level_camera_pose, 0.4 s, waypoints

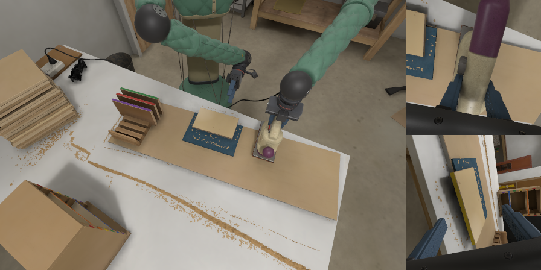R 109 790 659, -33 34 -88, -12 -94 -32, 90. L 263 680 433, 0 100 0, 94 0 -35, 34. Base. Camera 1669, -3 87 49, 100 3 0
R527698415467534412488406468090 L566670358500600500594500465034 B500500500

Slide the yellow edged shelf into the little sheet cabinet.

R516702404467531411489405471090 L566669358500600500594500465024
